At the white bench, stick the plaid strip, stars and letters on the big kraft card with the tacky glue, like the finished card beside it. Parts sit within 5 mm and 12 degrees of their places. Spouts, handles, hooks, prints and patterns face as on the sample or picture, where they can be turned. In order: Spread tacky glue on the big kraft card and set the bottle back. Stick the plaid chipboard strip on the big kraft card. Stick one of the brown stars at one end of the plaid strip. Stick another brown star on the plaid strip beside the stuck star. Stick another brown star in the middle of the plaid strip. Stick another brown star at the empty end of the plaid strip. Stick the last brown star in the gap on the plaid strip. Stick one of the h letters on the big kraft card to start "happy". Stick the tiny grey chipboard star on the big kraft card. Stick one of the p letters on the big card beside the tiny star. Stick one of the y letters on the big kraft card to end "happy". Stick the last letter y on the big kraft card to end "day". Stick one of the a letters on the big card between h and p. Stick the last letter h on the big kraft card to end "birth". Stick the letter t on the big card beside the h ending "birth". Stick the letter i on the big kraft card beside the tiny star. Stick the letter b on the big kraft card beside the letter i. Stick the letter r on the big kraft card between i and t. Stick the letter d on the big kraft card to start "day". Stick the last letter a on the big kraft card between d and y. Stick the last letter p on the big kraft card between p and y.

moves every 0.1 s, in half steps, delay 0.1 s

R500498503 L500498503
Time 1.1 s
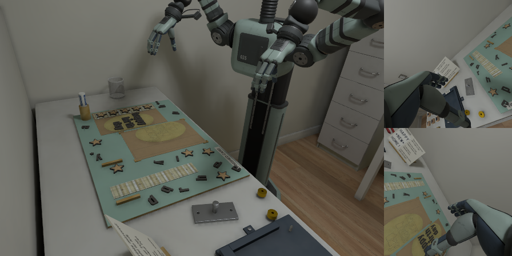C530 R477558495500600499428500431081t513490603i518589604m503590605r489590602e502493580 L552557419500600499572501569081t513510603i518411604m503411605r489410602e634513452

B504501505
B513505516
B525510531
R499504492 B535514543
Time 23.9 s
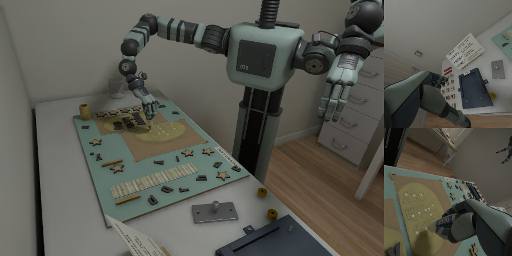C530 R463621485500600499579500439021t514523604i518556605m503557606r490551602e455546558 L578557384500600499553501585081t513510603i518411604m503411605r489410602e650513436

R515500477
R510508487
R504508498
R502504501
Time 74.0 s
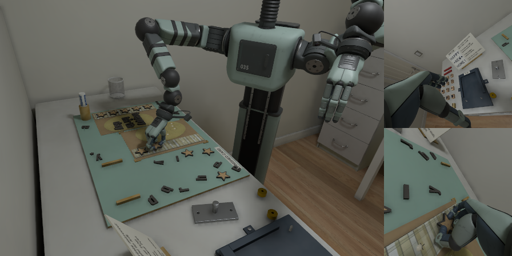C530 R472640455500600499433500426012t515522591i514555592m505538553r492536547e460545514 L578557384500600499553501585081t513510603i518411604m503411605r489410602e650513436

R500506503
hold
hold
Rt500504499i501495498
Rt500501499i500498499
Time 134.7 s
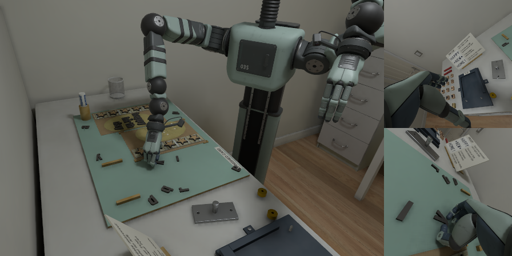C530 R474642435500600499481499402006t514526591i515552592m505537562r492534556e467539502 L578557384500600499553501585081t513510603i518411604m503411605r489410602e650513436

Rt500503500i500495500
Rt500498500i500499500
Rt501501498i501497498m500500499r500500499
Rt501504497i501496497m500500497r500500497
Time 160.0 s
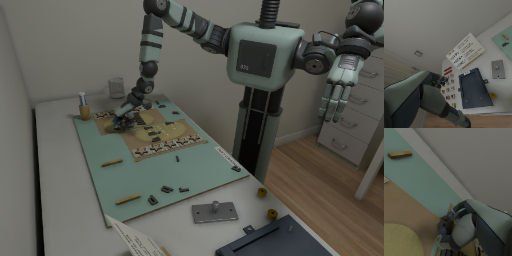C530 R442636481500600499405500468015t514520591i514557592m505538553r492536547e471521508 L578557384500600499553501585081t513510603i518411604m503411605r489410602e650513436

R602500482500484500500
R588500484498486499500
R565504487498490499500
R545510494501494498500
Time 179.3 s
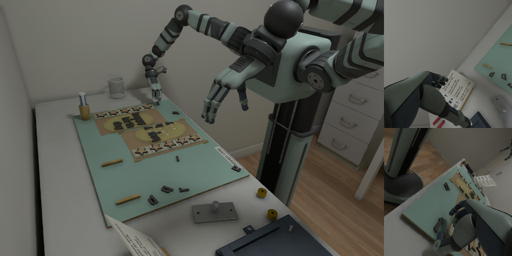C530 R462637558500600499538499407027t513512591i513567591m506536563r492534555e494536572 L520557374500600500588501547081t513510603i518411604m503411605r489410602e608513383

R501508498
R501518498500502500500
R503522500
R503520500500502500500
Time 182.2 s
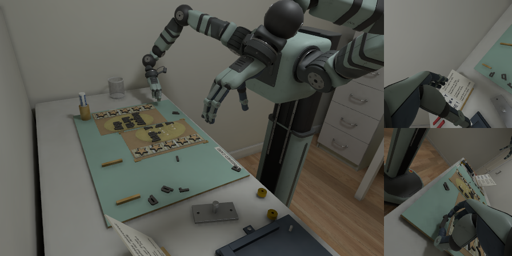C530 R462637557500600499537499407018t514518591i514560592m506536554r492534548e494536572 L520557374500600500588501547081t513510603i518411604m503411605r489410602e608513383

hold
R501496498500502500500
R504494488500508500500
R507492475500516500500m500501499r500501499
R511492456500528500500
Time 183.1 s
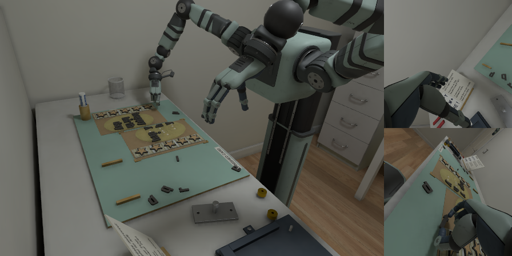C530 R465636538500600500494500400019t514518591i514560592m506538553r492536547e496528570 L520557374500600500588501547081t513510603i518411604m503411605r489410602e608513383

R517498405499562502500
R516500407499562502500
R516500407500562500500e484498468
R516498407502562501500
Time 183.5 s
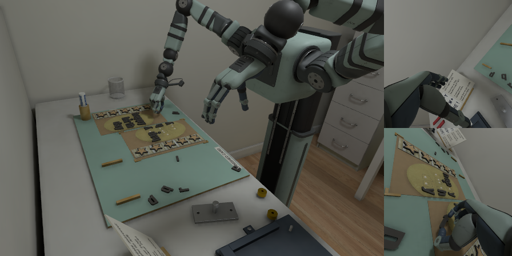C530 R468636517501600499449500414019t514518591i514560592m506538553r492536547e495525565 L520557374499600499588501547081t513510603i518411604m503411605r489410602e608513383

R513498410502560501500
R512500418499554502500
R510500430499546502500
R509502449499534502500
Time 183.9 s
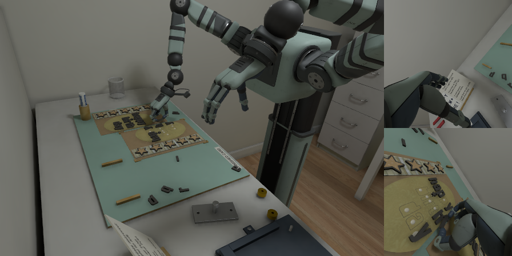C530 R471636499500600500420500440019t514518591i514560592m506538553r492536547e490524545 L520557374500600500588501547081t513510603i518411604m503411605r489410602e608513383

R507508468499522502500
R504514485499512502500
R502518497
R500516503
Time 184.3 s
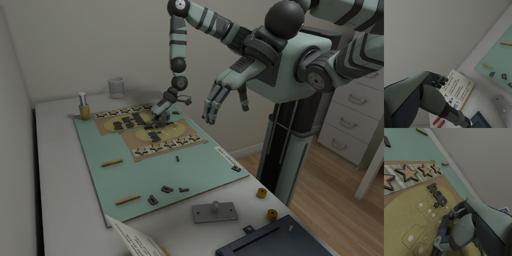C530 R472639494499600499414499449019t514518591i514560592m506538553r492536547e488526535 L520557374499600500588501547081t513510603i518411604m503411605r489410602e608513383

R499512502
hold
hold
hold
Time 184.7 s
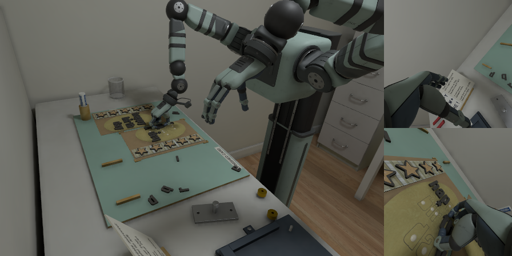C530 R472641494499600499414499449019t514518591i514560592m506538553r492536547e488528534 L520557374499600500588501547081t513510603i518411604m503411605r489410602e608513383

hold
R500500503
R501500506
hold
hold
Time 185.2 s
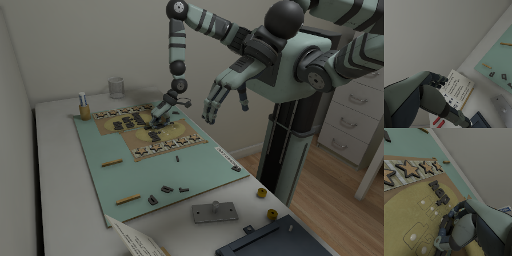C530 R472641495499600499414499449019t514518591i514560592m506538553r492536547e488528535 L520557374499600500588501547081t513510603i518411604m503411605r489410602e608513383

hold
Rt501503500i501496499
Rt500499500i500499500
Ri500501500
hold
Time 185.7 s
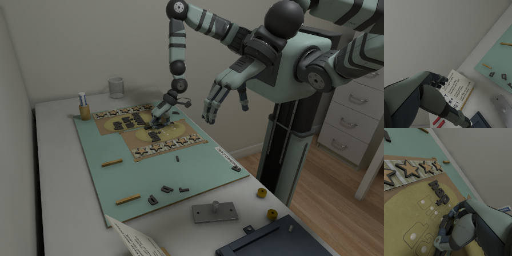C530 R472641495499600499414499449019t514517591i514560592m506538553r492536547e488528535 L520557374499600500588501547081t513510603i518411604m503411605r489410602e608513383

Rt500499500i500502500
Rt500498500i500502500
Rt499496500i499505500
Rt499497500m500499502r500499502
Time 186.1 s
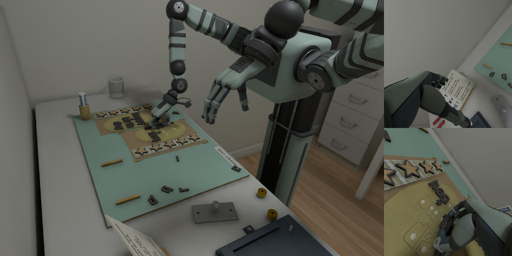C530 R472641495499600499414499449022t514515591i514562592m506538553r492536547e488528535 L520557374499600500588501547081t513510603i518411604m503411605r489410602e608513383

Rm500499505r500499504
Rm500498506r500498505
R502492501m500499506r500499505
R503482500m500500505r500499505
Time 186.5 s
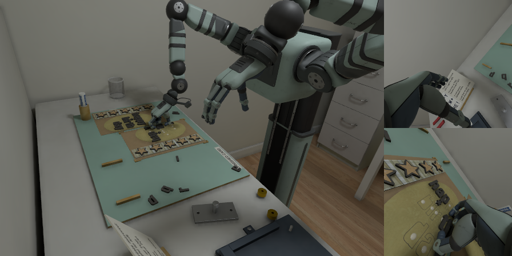C530 R472640495499600499414499449025t513513591i513566592m506536559r492534552e488527535 L520557374499600500588501547081t513510603i518411604m503411605r489410602e608513383

R507480488500504500500
R514484465500508500500
R523488440500510500500
R533494420500514500500
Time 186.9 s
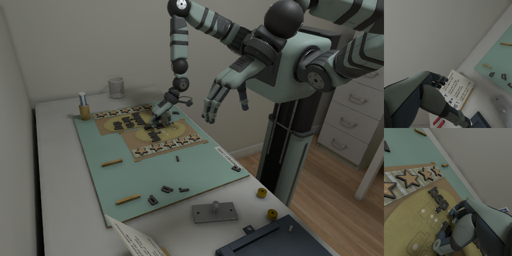C530 R474637487500600499411499453026t513513591i513566592m506537562r492534555e490524525 L520557374499600499588501547081t513510603i518411604m503411605r489410602e608513383

R539498406500518500500
R542498399500520500500
R542496399500520500500
R541498403500518500500
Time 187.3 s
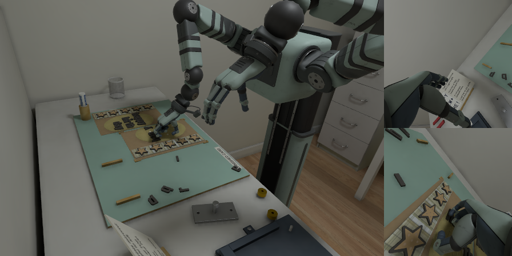C530 R483637465500600500406500466026t513513591i513566592m506537562r492534555e499527499 L520557373499600500588501547081t513510603i518411604m503411605r489410602e608513383

R538498411500518500500
R534498423500516500500e535530444
R528498436499512502500e517536465
R521500453499508502500e506534479
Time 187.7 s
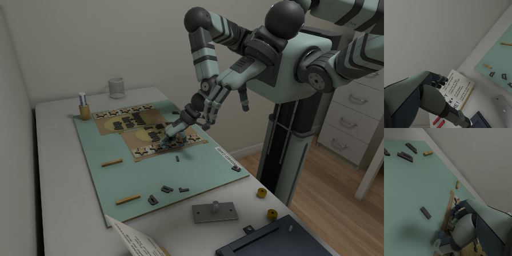C530 R491636447500600500403500477026t513513591i513566592m506537562r492534555e507533487 L520557374499600500588501547081t513510603i518411604m503411605r489410602e608513383

R513500467498506499500e502526487
R509498479498504499500e498522493
R506498489e498516496
Re500508497
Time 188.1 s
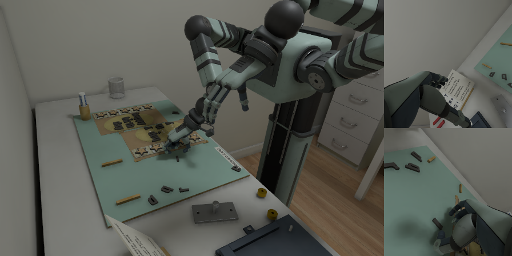C530 R493637442500600499402500480026t513513591i513566592m506537562r492534555e507537485 L520557374499600500588501547081t513510603i518411604m503411605r489410602e608513383

R502498501500500500500
hold
hold
R500504503t501503500i501496500
R500508503t501507500i501493500
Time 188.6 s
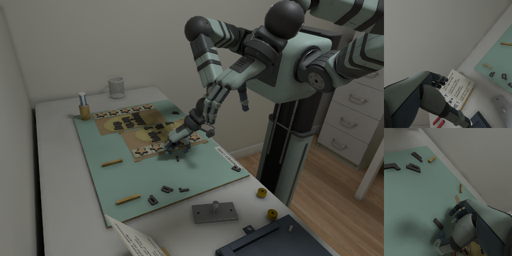C530 R493637442500600500402500480026t513513591i513565592m506537562r492534555e507537485 L520557374499600500588501547081t513510603i518411604m503411605r489410602e608513383

R500510503t501510500i501490500
R500512503t501509500i501495500
R502512504i501495500e496518499
R502512504t500499499i501495498e492524501
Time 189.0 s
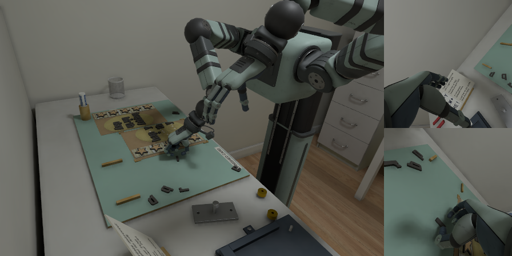C530 R493639442500600500402500480011t514523591i514557592m506537562r492534555e507540484 L520557374499600500588501547081t513510603i518411604m503411605r489410602e608513383

R500510503t500494500i500499500e490522503
R502508501t500498500i500499500e494518501
R500506503t500503500e497512500
R500506503e496510502
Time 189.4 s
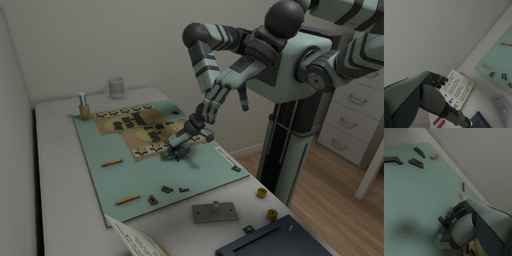C530 R493641442500600500402500481013t514520591i515554591m506537562r492534555e506543485 L520557374499600500588501547081t513510603i518411604m503411605r489410602e608513383

R500504503t500505498i500495498
Rt501512495i502488494m500500498r500500498
R502502501t500501500i500499500m500500501r499500500
Ri499505502r500500501
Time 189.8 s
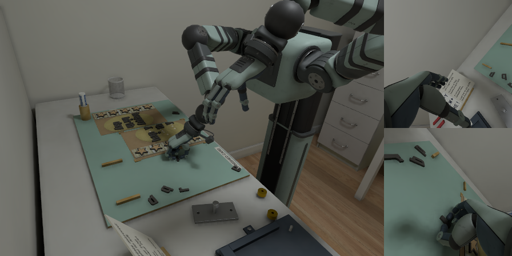C530 R493643442500600500402500481003t515527589i516549589m506537561r492534555e505544485 L520557374499600500588501547081t513510603i518411604m503411605r489410602e608513383

Rt500495502i499508503
Rt500497501i499505502
hold
Rt500499501i499503502
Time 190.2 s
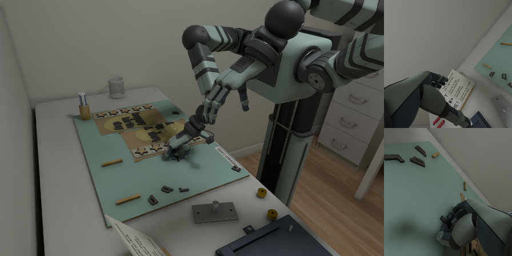C530 R493643442500600499402500480008t515525590i515553591m506537563r492534556e505544485 L520557374499600500588501547081t513510603i518411604m503411605r489410602e608513383

R499502504
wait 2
R500504503t500503500i500498501
Rt500505500i500496501
hold
R502504504500500500500i501496500
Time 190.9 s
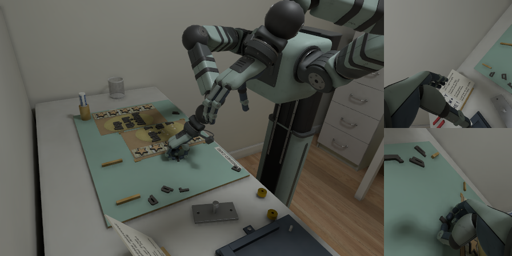C530 R492643442500600499402500481003t515528590i515551591m506537563r492534556e505544485 L520557374499600500588501547081t513510603i518411604m503411605r489410602e608513383

Rt500502500i501496501
Rt500502500i501496501
Rt500498500i499500500
Rt500500499i500499499m500500499r500500499
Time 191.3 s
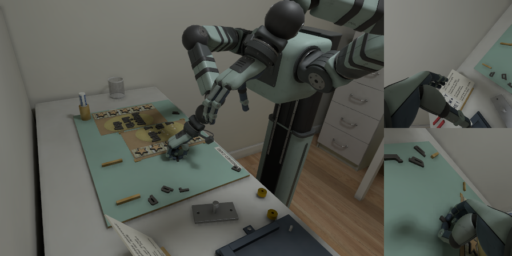C530 R492643442499600499402499481000t515530591i516548592m506537563r492534556e505544485 L520557374499600500588501547081t513510603i518411604m503411605r489410602e608513383

Rt500503498i500497498m500500497r500500497
Rt501505498i501496498
R503498502m500500497
R503490502t501505498i501495498m500500497r500500498
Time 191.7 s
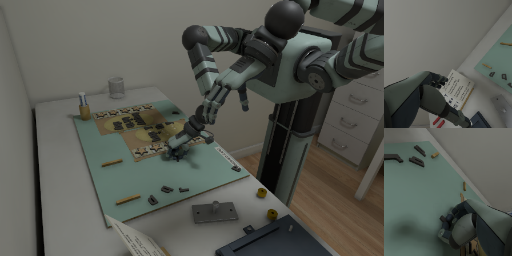C530 R492643442500600499402500481000t515530590i516547591m506537560r492534553e505544485 L520557374499600500588501547081t513510603i518411604m503411605r489410602e608513383

R503482502r500500498
R500476503m500500497r500500498
R500474503t501506498i501494498r500500498
R502480504
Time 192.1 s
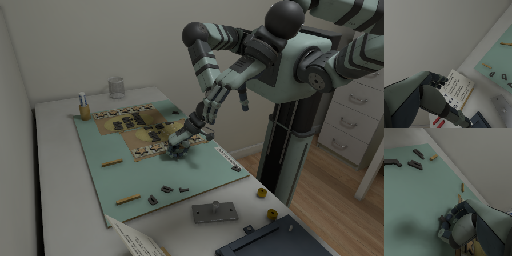C530 R493638442500600499402500481000t515530590i516547591m506537556r492534551e505541486 L520557374499600500588501547081t513510603i518411604m503411605r489410602e608513383

R500486503m500500498r500500498
hold
hold
Rt500506497m500501498r500501499
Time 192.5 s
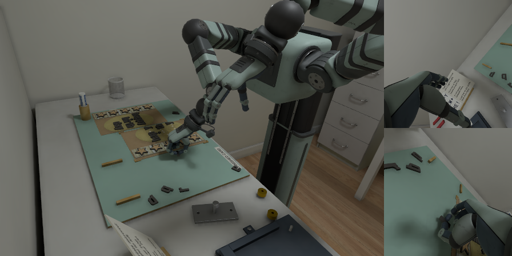C530 R493637442500600499402500481000t515530590i516547592m506537555r492534549e505539486 L520557374499600500588501547081t513510603i518411604m503411605r489410602e608513383

hold
R500500507500494500500
R498500516500486500500t501506497r500501499
R493498525500476500500
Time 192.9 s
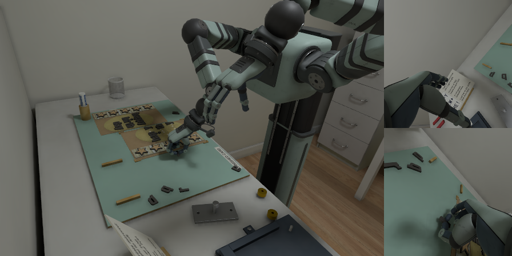C530 R492637442500600500403500477000t514530590i516547592m506538553r492535548e505539486 L520557374499600500588501547081t513510603i518411604m503411605r489410602e608513383

R490498533500464500500
R487498540500454500500
R485498546500446500500
R484498551500442497500
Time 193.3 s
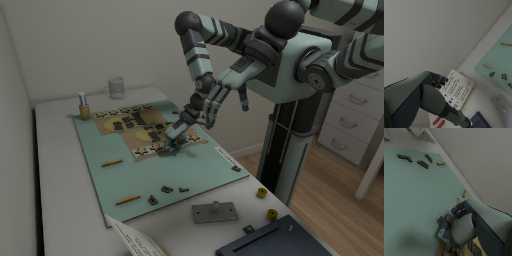C530 R489637451500600500416500446000t515530590i516547592m506538553r492535547e496533501 L520557374499600500588501547081t513510603i518411604m503411605r489410602e608513383

R483498552500438497500
R483498552500438500500e461496614
R483496552500438500500
R484498551498438499500
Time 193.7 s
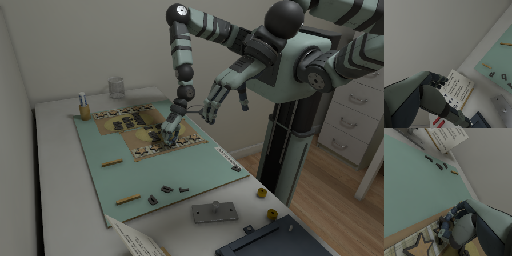C530 R485637462500600501449501414000t515530590i516547592m506538553r492535547e487531524 L520557374499600500588501547081t513510603i518411604m503411605r489410602e608513383

R484498551497436500500
R484498551499438502500
R484496551500438500500
R482496549500438500500
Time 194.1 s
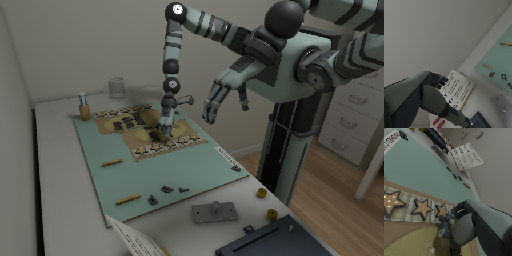C530 R482636472499600500487500401000t515530590i516547592m506538553r492535547e486531537 L520557374499600500588501547081t513510603i518411604m503411605r489410602e608513383

R482498549500438500500
R485498546500444500500
R489498542500452500500
R491502531500464500500
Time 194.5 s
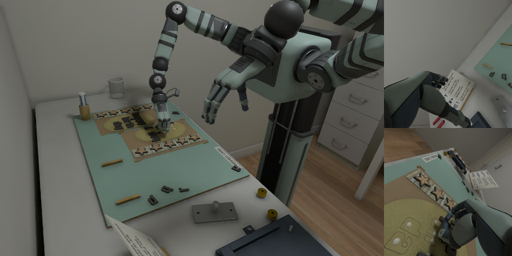C530 R478636483499600499535499406000t515530590i516547592m506538553r492535547e486531542 L520557374499600500588501547081t513510603i518411604m503411605r489410602e608513383

R496508522500476500500
R498514513501486498500
R501518506501494498500
R502518501500498500500
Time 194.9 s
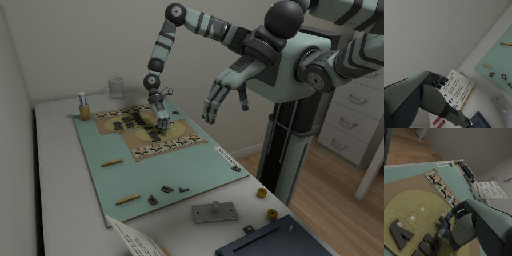C530 R477639486500600499547499412000t515530590i516547592m506538553r492535547e486533540 L520557374499600500588501547081t513510603i518411604m503411605r489410602e608513383

R502514501
R502508501
R502502501
hold
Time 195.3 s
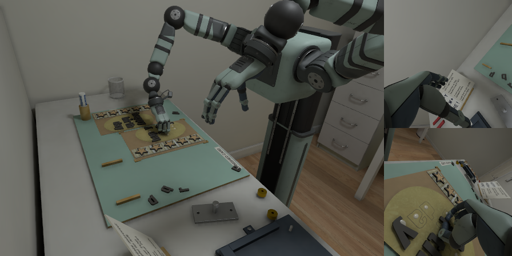C530 R477641486500600499547499412000t515530590i516547592m506538553r492535547e485535539 L520557374499600500588501547081t513510603i518411604m503411605r489410602e608513383

hold
Rt501503499i500497498
Rt499500500i500499500
Rt500499500i500501500
hold
Rt500499500i500502500
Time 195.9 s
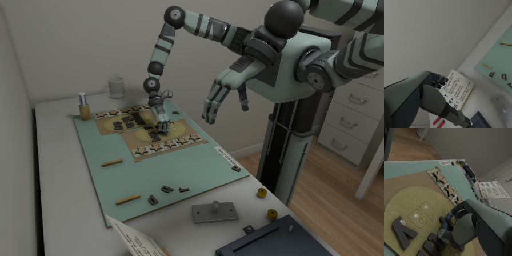C530 R477641486500600499547500412001t514529591i516547592m506538553r492535547e485535539 L520557374499600500588501547081t513510603i518411604m503411605r489410602e608513383

Rt500498500
Rt500496500i500503500
Rt500497500i499504500m500499503r500499502
Rt500499500m500500505r500499504
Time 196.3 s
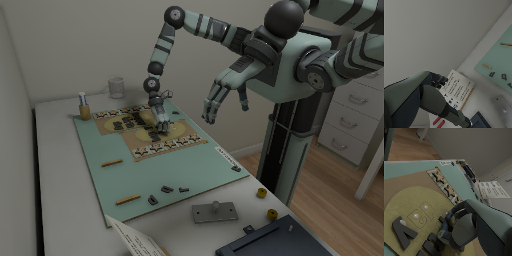C530 R477641486500600499547500412004t514527591i516549592m506538553r492535547e485535539 L520557374499600500588501547081t513510603i518411604m503411605r489410602e608513383

Rm500500505r500499505
R502492501m500500505r500499505
R502480501m500499504r500500504
R499466504m500499504e506482515
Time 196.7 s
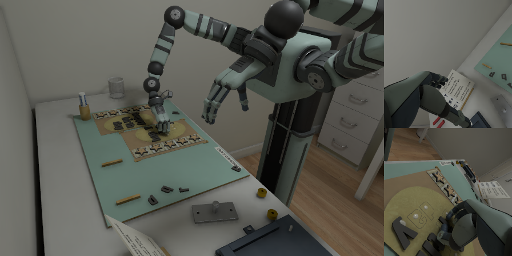C530 R477641486500600499547500412006t514526591i515553592m506537558r492534552e485535540 L520557374499600500588501547081t513510603i518411604m503411605r489410602e608513383

R497452508
R487450520500498500500r500500501
R474464538500496500500
R468478546501494498500
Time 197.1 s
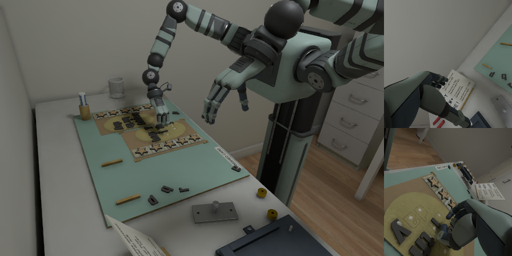C530 R474631489500600499548500412006t514526591i515553592m506536562r492534555e488528545 L520557374499600500588501547081t513510603i518411604m503411605r489410602e608513383

R471486541
R478492529500496500500
R485494519
R493496512
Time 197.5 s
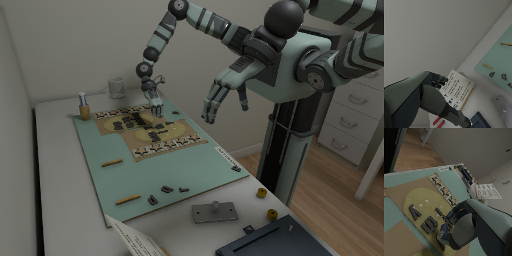C530 R468628497500600500551499414006t514526591i515553592m506536562r492534555e489527548 L520557374500600500588501547081t513510603i518411604m503411605r489410602e608513383

hold
hold
hold
B500503505
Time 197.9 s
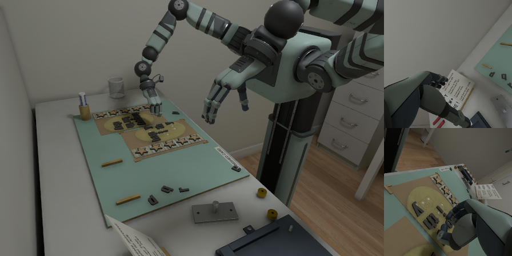C530 R467628498500600500551500414006t514526591i515553592m506536562r492534555e489527548 L520557374499600500588501547081t513510603i518411604m503411605r489410602e608513383

B501510518
B501520535
B501529550
B501535559
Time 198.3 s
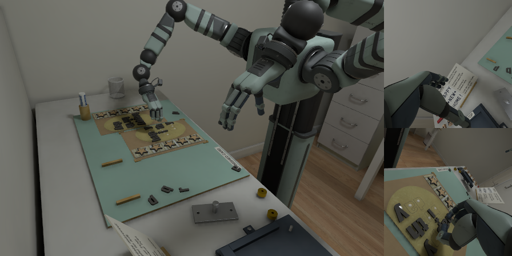C530 R471628479501600499559499419006t514526591i515553592m506536562r492534555e488527530 L535557361500600499583501555081t513510603i518411604m503411605r489410602e623513377

B502536559
B502531552
B501523540
B500512522
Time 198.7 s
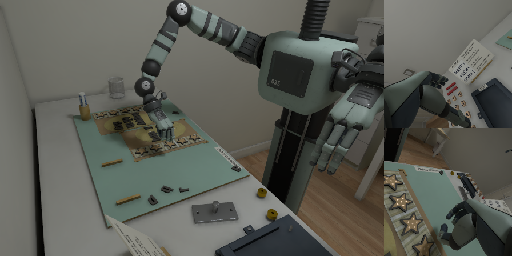C530 R483628445500600500571500430006t514526591i515553592m506536562r492534555e490527501 L566558338499600500574501568081t513510603i518411604m503411605r489410602e648513371

B501506511
B504509517
B507519535
B509528551
